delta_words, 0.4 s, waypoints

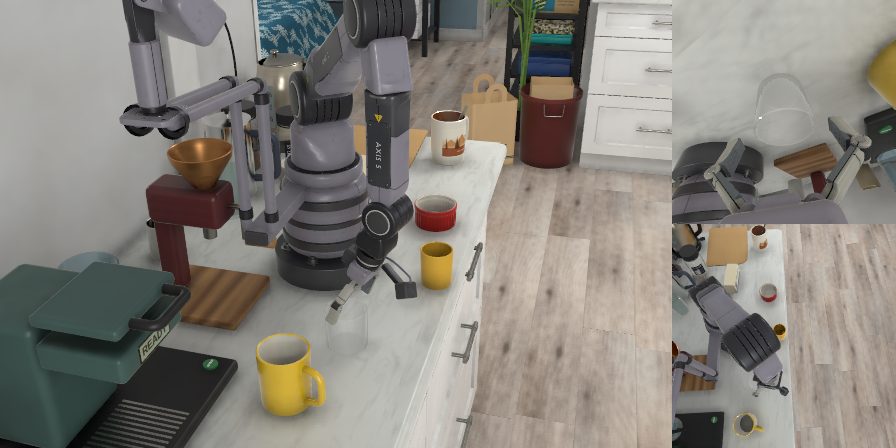R -5 699 1046, -31 93 21, -55 0 -83, 92. Camera 776, -2 46 89, 100 4 0

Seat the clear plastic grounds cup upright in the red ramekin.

R left 3 down 14 away 3
